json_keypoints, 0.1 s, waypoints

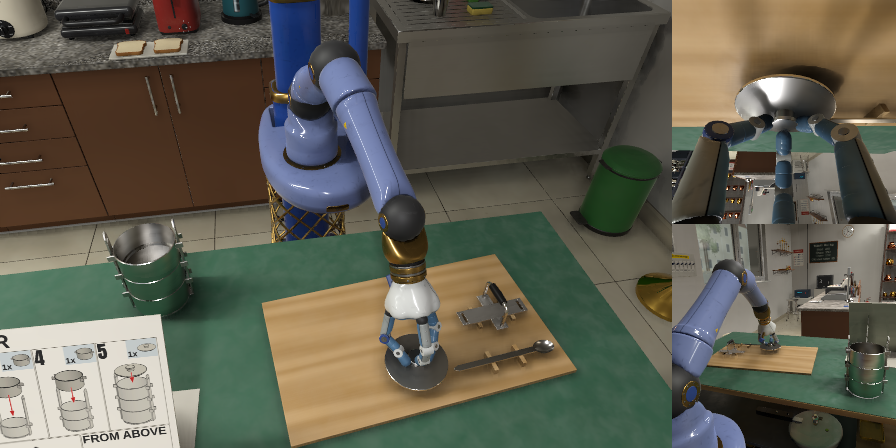R 753 74 53, 49 5 -87, 36 90 26, 16, tips 0 -21 145, 17 13 146, -5 3 139. Base. Camera 1197 -156 800, -73 14 -67, 19 98 0
{"arm": {"points": [693.9, 68.2, 157.0, 746.3, 57.7, 48.0, 759.6, 90.3, 57.3], "thumb": [0.0, -21.4, 145.1], "index": [16.9, 13.2, 145.8], "middle": [-5.1, 2.6, 139.4]}, "base": [0.0, 0.0, 0.000]}

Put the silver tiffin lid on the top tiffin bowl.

{"arm": {"points": [680.3, 42.6, 212.5, 735.4, 37.8, 105.3, 744.2, 59.6, 111.6], "thumb": [0.0, -13.8, 142.5], "index": [9.6, 1.2, 140.8], "middle": [-7.7, 5.1, 141.3]}, "base": [-0.3, 0.0, 0.000]}
